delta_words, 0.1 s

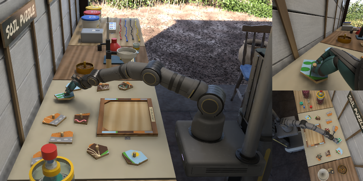R -335 736 1362, -68 71 -16, -23 0 97, 1, tips 13 29 104, 13 49 105, 5 37 57. Base. Camera 1630, 1 46 89, 100 -3 0

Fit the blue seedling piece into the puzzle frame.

R right 19 up 21 near 3 tipnear 1 ccw 3 close 1t501508497i501493498m500500498 B500500500
